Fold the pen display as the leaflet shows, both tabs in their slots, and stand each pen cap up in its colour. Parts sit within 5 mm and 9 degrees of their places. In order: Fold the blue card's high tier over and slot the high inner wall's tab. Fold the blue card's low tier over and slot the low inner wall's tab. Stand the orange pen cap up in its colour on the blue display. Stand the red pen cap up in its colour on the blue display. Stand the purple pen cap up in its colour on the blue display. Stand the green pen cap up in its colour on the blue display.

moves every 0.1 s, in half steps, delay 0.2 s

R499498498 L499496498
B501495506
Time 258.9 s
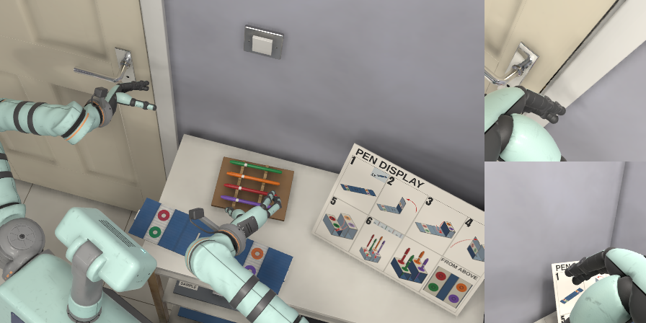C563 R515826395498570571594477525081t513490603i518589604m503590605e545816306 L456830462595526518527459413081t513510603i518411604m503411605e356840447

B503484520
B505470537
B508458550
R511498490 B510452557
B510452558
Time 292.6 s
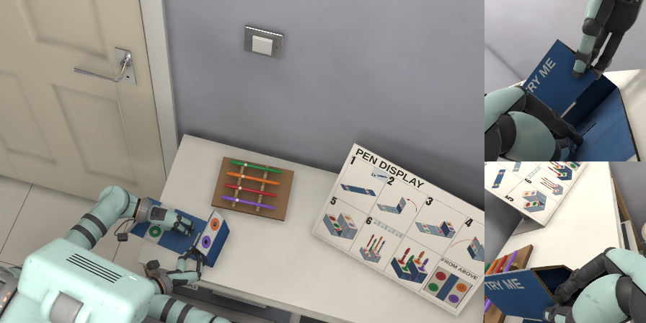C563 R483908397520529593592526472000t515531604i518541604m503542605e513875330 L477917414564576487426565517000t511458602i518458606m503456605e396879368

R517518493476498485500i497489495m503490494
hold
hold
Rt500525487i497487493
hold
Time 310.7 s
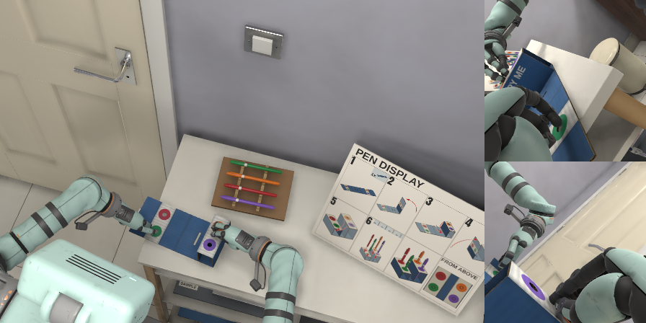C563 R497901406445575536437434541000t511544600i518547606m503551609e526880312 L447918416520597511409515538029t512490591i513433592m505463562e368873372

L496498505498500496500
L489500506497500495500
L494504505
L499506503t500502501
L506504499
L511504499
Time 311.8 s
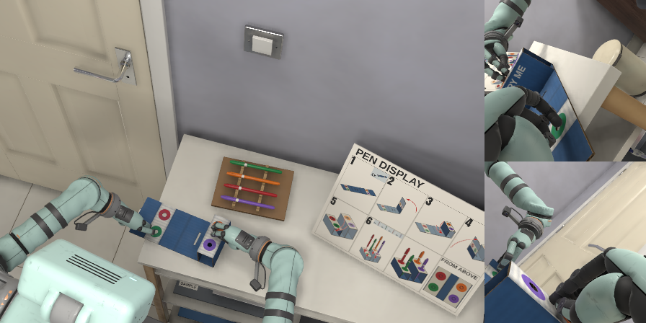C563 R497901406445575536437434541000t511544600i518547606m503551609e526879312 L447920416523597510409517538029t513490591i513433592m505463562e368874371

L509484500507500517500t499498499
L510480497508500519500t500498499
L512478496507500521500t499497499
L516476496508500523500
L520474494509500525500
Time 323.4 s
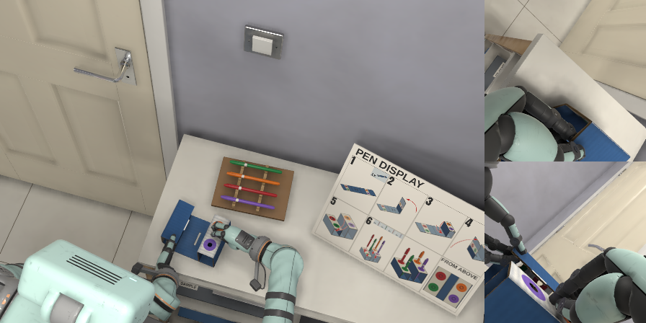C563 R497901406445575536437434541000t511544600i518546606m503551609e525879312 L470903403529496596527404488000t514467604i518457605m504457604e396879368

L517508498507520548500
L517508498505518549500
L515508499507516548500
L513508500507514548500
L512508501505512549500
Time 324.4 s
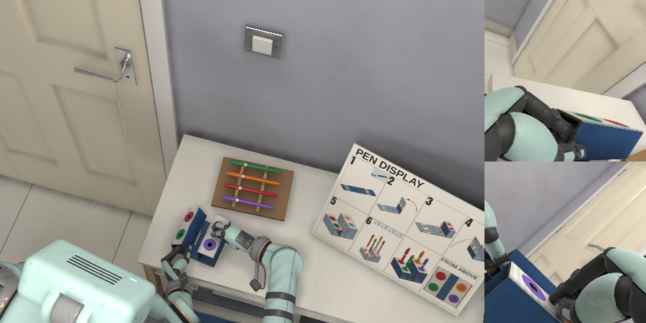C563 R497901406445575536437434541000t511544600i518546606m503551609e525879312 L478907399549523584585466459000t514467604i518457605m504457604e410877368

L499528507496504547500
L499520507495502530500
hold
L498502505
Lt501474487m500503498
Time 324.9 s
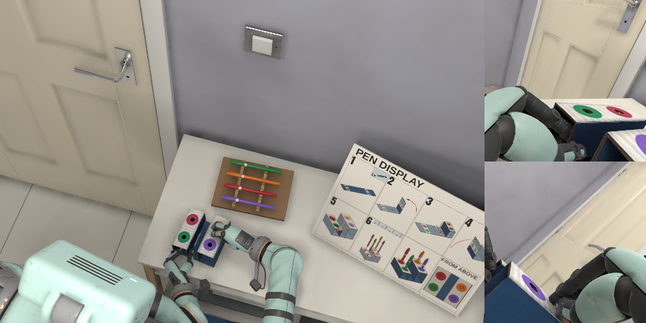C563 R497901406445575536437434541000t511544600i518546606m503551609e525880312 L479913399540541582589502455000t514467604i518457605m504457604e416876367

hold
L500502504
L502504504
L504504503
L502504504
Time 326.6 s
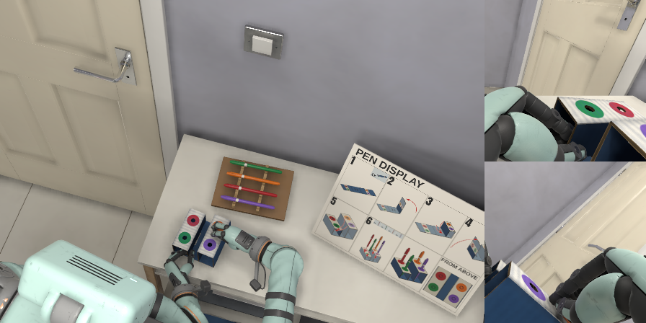C563 R497901406445575536437434541000t511544600i518546606m503551609e525879312 L479915399540542582589503455000t514469605i518457606m503458604e417876367

R498512501 L487496480499500498500t500501500i500497500m500496501
R498500501 L482488471t499504499i500493500m500492501
R498486501 L478476466498500496500t498504500i500493500m500493501
R504476498 L477448474494496480500t499502500i500495500m500495501
R508470494t503501500m500495497 L477426487491492462500t499500500e450516474
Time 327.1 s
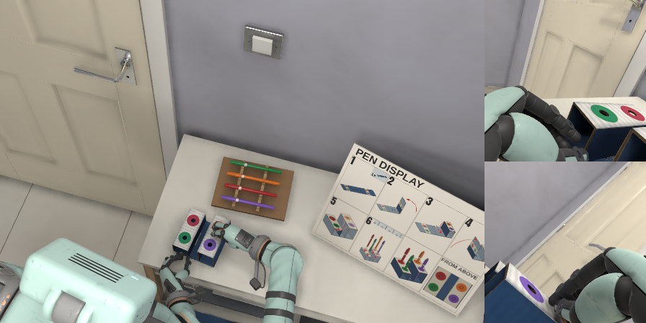C563 R497900406445576535436435541000t511542601i518545606m503548609e526880312 L476914395540542581589502455007t514472604i518453605m503453604e412878364

R509468491498502501500t503503499i500494498m500496497 L485432506487488446500e458510484
R511470492495506503500t503504499i500493498m500496497 L493450522485484433500
R512478494491510505500t503505498i499493497m501495497 L498460526483484430500
R512486494488512506500t503506498i499492497 L501462529483484430500
R511490492488512506500t503507497i499492496 L501466529482480431500e479492529
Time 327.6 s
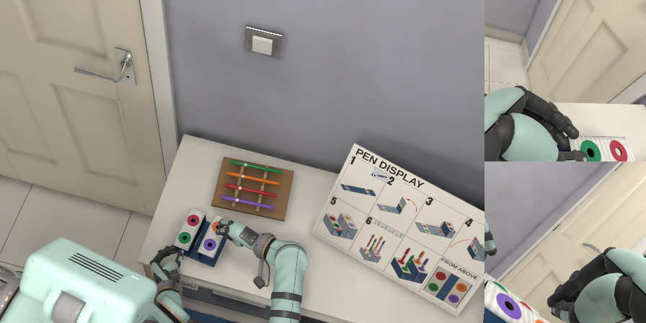C563 R500893404446577534438436546000t511540602i518543606m503543606e529879310 L472898395550531581583455467013t513474604i518448605m503448605e401881360

R511492492488512506500t503505498i499494497 L502472530480478431500
R511494492488512506500t502498501i500499500m500498499 L503480532478476432500
R511496492487512505500i500499500m499498499 L505486531477472435500
R510496493485512506500t501498500 L506490533476470438500
R510498493488512506500 L506494533477472442500
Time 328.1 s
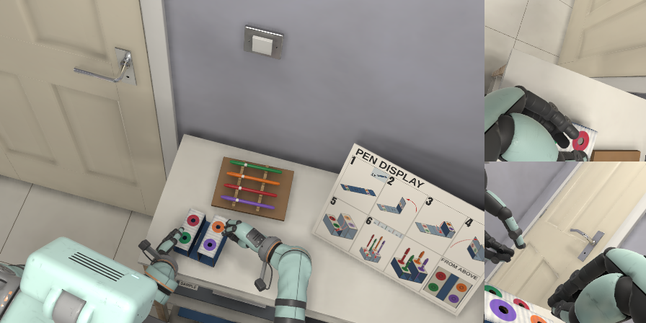C563 R504891403445578531448439561000t511539603i518544606m504543606e531879306 L473890404547515587539408494013t513474604i518448605m503448605e395880366

Ri500498499 L503496519486482464500
R501498497498502501500t501499500 L500496504496494488500
hold
Rm501498499
hold
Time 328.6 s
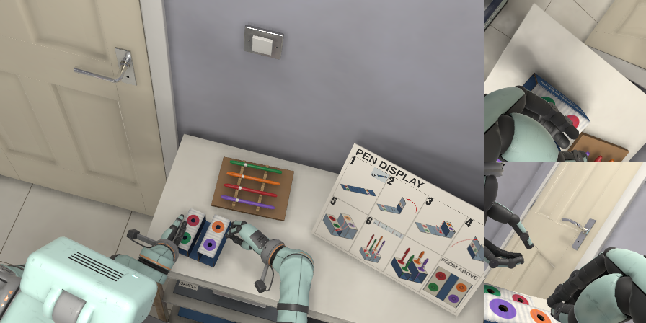C563 R505891401444578529455442568000t511538602i519543605m503542606e533878303 L474889410536513592505401512013t513474604i518448605m503448605e394880366

hold
L496498497
L495498496
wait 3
Lt500501501i500498501m500501500
L499496498t499509502i499489502m500507495
Lt500521502i498476502m501515480
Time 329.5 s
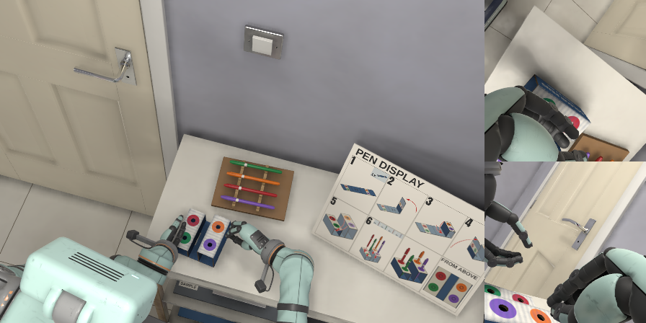C563 R505891402444578529455442568000t511538602i519543605m504542606e533878303 L474889409536513592506401511013t513474604i518448605m503448605e393880366

Lt500531499i496469498m502516465
Lt501529497i496474496m501508466
Lm501501480
Lt500509498m500500493
Lm500500496
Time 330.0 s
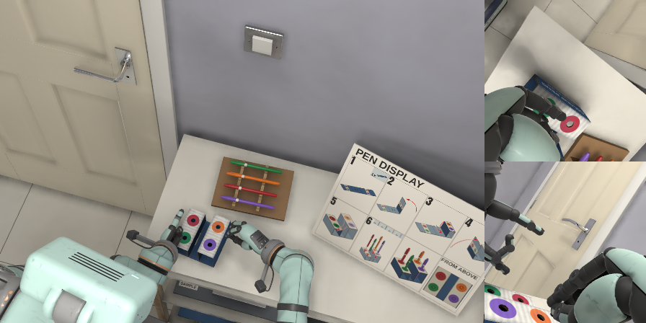C563 R505891402444578529455442568000t511538602i519543605m504542606e533878303 L474889409536513592506401512053t513505605i514415605m505464568e393880366

Lm500499497
hold
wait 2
R505486493496504505500t501499501i500499500 L504498516487484475500t500497501i499509502
R511474487491510509500t501494501i501504500m500503499 L509498534474468450500t500492501i499514501e505498509
R511480487489512508500t501486502i500512501m500508499 L509498538469460444500t500489501i500516501e505494518
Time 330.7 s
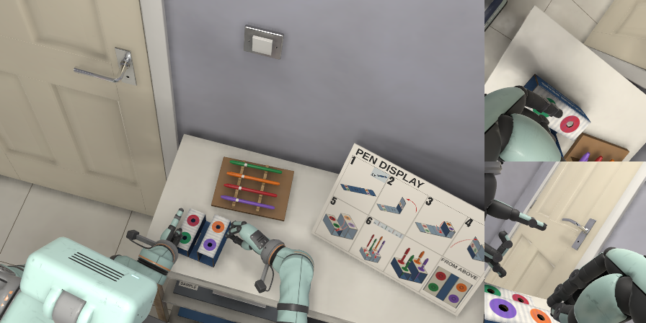C563 R505891402444578529455442568000t511538602i519543605m504542606e533878303 L474889409536513592506401511061t512510603i513411604m505463563e393880366

R511492490489512508500t500482501i501514500m500515499 L509500538469458446500t500488500i500512500e504490525
R511496492488512506500t500486501i500513500m500513500 L511498537468458447500t500489500i500512500e504488525
R511496492488512506500i499507499m500509500 L509496538469458449500t500489500i500513500e508488523
R511494492488512506500i499504500 L509496538468456451500t500487500i500512500e507488526
R511496492488512506500t501499500i499501500 L511496537466454452500t500489500i500505500e512488523
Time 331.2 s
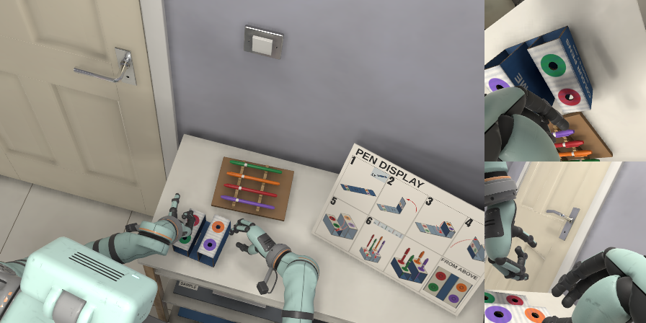C563 R509887399441576527468448579023t512521604i519557606m503556605e535878299 L477890421508531595445422530034t513495604i512433605m505463563e395878371

R511496492486512507500t501501500 L511494537466454452500t500490500i500505500e511488521
R511494492485512506500 L511494537464454453500i500501500e509486522
R510494493487512505500 L512494536464454453500t500498499i501507499m500500499e508484528
R510494493488512506500 L511492535465454455500t500499500i500502500m500501500e509484525
R511496492488512506500 L511490535463452456500t500498500i500502500e509484525
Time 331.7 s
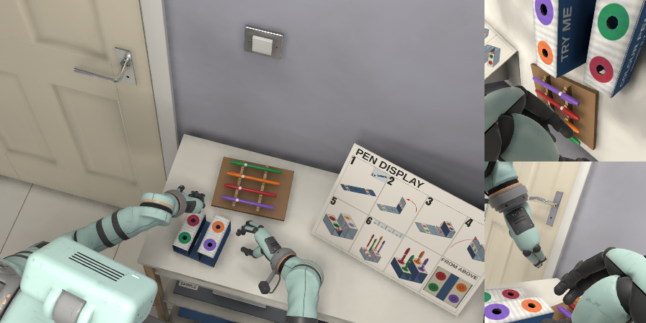C563 R513887397439576523481458589026t513520604i518559606m503558605e537877296 L480890431490562578408465516016t513481605i513442605m505463563e399875377

R511494490488512506500 L512490532462452457500t501492499i501506499m500500499e511486521
R511494490488512506500 L512492532462454457500t500497500i500499500m500499500e510486519
R511494492488512506500 L512490532462454457500e507484521
R510496493487512505500 L512490532460454458500m500500501e509486518
R510496493485512506500 L514490531460454458500e508484519
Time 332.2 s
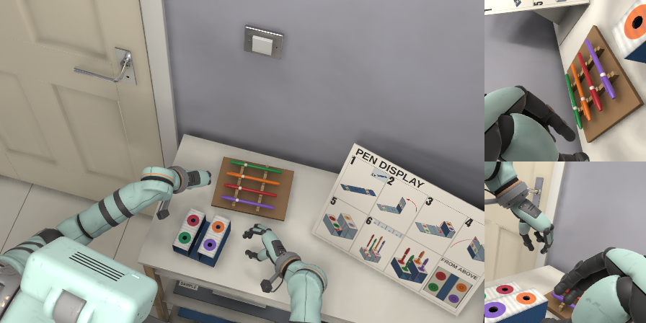C563 R516886394437575521495468595026t513520604i518559606m503558605e539876293 L484890440494589544403505476009t513476604i513447605m505463562e401870383

R511494492486512507500 L515492528459454456500e511488512
R511494492488512506500 L513490529459456456500e509488513
R511496490488512506500 L513492529458456459500e506488515
R511494490488512506500 L513492529457456457500e506490512
R511494492487512505500 L512492528459458456500e508494507
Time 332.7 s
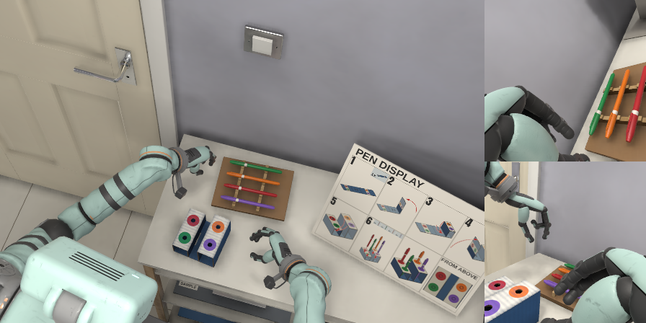C563 R520885392435573519508481598026t513520604i518559606m503558605e542874290 L489888448522597507430521431011t513477604i513444605m505463563e404867388

R510494493487512505500 L512492528459458456500e507494505
R510494493488510506500 L514496527456458455500e505492509
R510496493489510506500 L518502522460462458500e505490509
R508496494491510505500 L525516509474476473500e511490508
R506494495491508505500 L530526498490490489500e517490507
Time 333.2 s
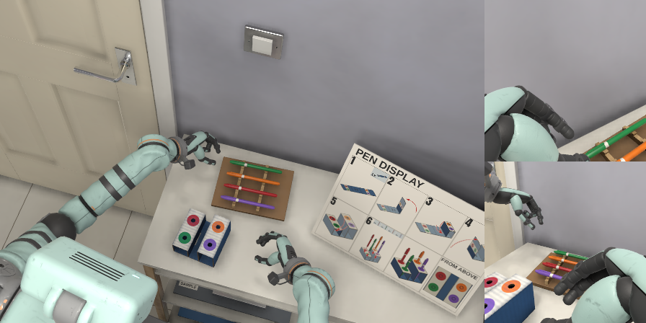C563 R523885390432572517519495598026t513520604i518559606m503558605e544873289 L495887455561578486471506405011t513477604i513444605m505463563e405864390

L518518495e512492505
L503504496502498499500
hold
hold
L497496499
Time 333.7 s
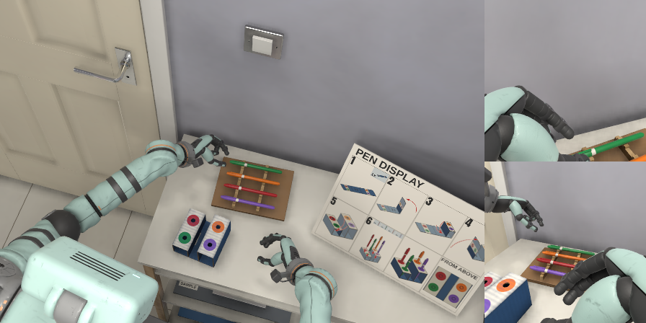C563 R525884390431571517524500597026t513520604i518559606m503558605e546872288 L500891456569571485479500402011t513477604i513444605m505463563e408862392

R499498498
L500496500
hold
L497494499
hold
hold
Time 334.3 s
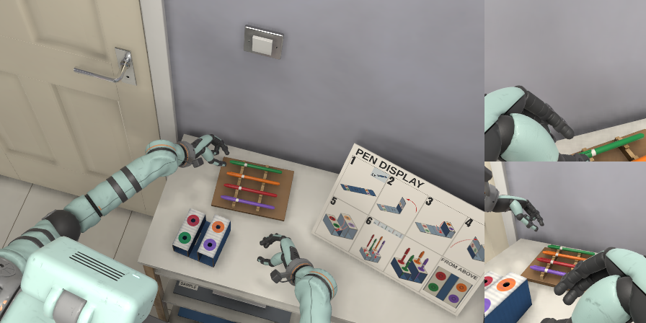C563 R525885390431571517524500597026t513520604i518559606m503558605e546872288 L501891456569571485479500402011t513477604i513444605m505463563e408862392

hold
R497502499e513496500 L499504498
R497516499e545486495 L499520498e509526495
R500534500498500501500e565484495 L499536498498500501500e513548491
R500544500e564488498 L499546498e511560492
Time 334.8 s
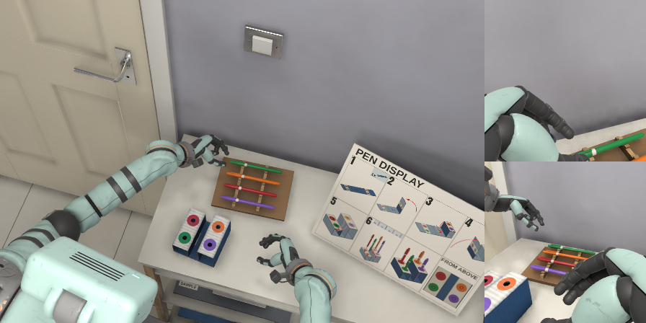C563 R524886390431571517524500597026t513520604i518559606m503558605e547871288 L500892456569571485479500402011t513477604i513444605m505463563e408863392

R500544500e557490502 L497546499e510562493
R499538498e552490504 L497536499e510558493
R496522497502500499500e547488507 L499520498e511554494
Re539478509 L497502499502500499500e509534495
L497492499e505510497
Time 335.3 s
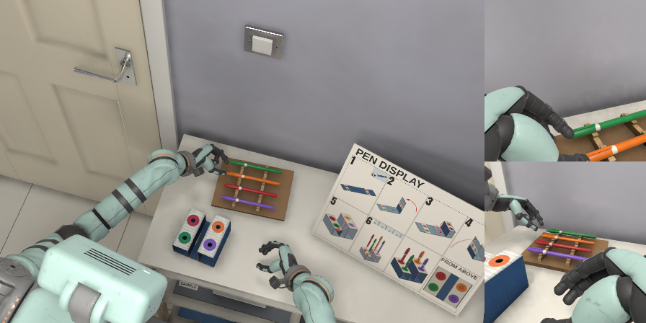C563 R525898390431571516524501597026t513520604i518559606m503558605e563868287 L500904456569571485479499402011t513477604i513444605m505463563e411878389

R499494498
hold
hold
L512514496e504492507
R497498499 L524526494e506488512
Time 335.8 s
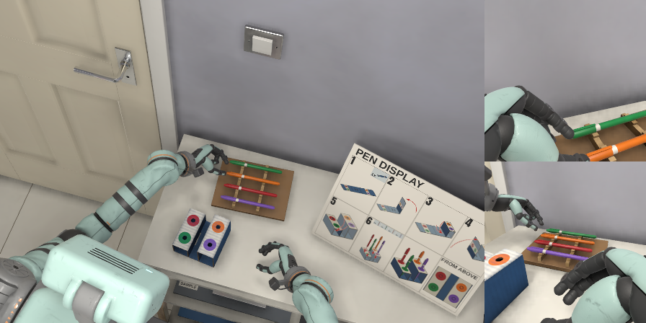C563 R525898390431571517524500597026t513520604i518559606m503558605e568865288 L500905456569571485479500402011t513477604i513444605m505463563e412883388

L524526494e506486515
L520520494e504486516
L513514495e505488513
L507508496e503490510
Le503494505
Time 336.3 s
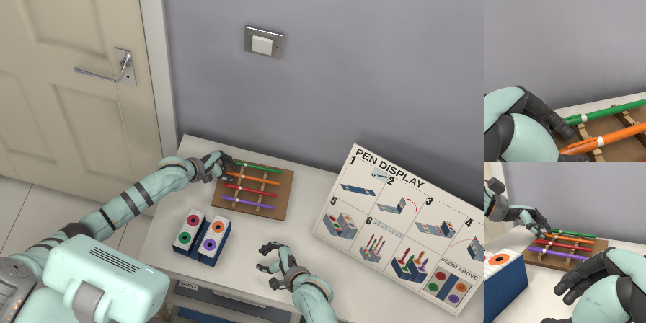C563 R525898390431571517524500597026t513520604i518559606m503558605e568865288 L506911455569571485479500402011t513477604i513444605m505463563e413880391

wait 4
Lt500495500i500504500
hold
Lt500495500i500504500
Lt500495500i500505500
hold
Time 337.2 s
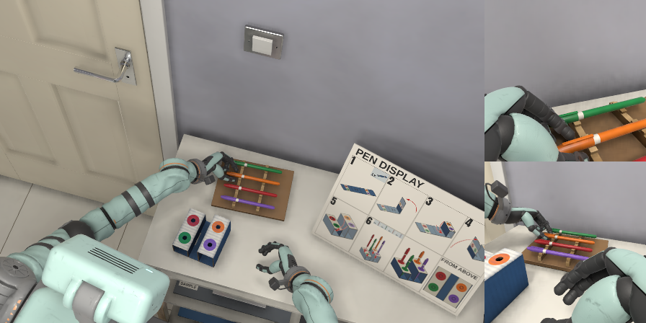C563 R525898390431571517524500597026t513520604i518559606m503558605e568865288 L507912455569571485479500402008t513475604i513446605m505463563e413879392

Lt500496500i501505500
Lt500501500i501505500
Lt500496499i501504499m500500499
L496470493505504502500t500495498m500500497e487492514
L495420482512510505500t500492498i500504498e472486524
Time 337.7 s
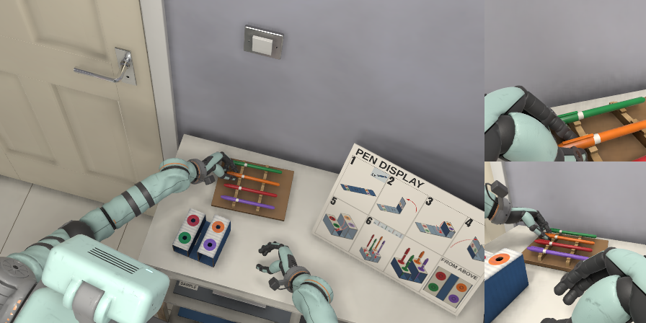C563 R525898390431571517524500597026t513520604i518559606m503558605e568865288 L507912455569571485479500402001t513471605i513451606m505463563e413879392

L490400464521518514500m500500497e474494516
L486414444535530524500i500505499m500500497e474500507
L486430430543538530500t500497499e470496511
L486436426544538531500t500502501i500499501m500500504e472488519
L484442427545538530500t500499501i500502500
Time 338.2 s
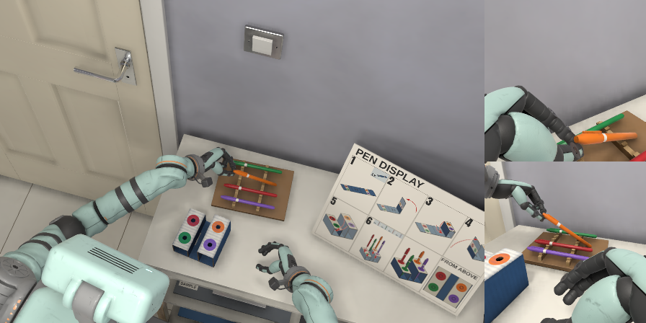C563 R525898390431571517524500597026t513520604i518559606m503558605e568865288 L506897449562578488469511406000t513466603i514455604m505463559e407878395

L485446433544538531500t500498501i500503500m500500504
L490466460526526520500t500496500
L495488487508510507500t501496499i501504499m500500499
Lt500493498i501507498m500500497
L497496499t500494498i501506498
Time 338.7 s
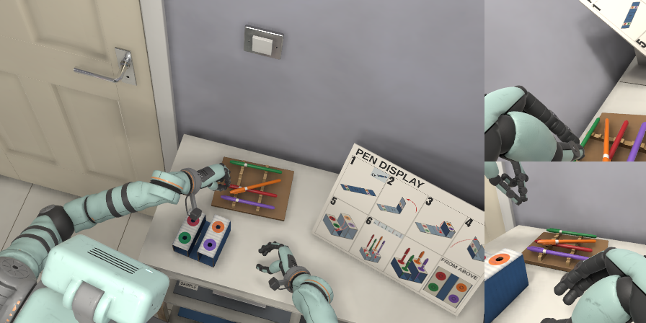C563 R525898390431571517524500597026t513520604i518559606m503558605e568865288 L501881431536593508433532433000t513466605i514456606m505463562e401875400

Lt500495498m500500497
Lt501495499m500500498
Lt500496499i500501500m500500499
Lt500497499i500499500m500500501
Lm500500502
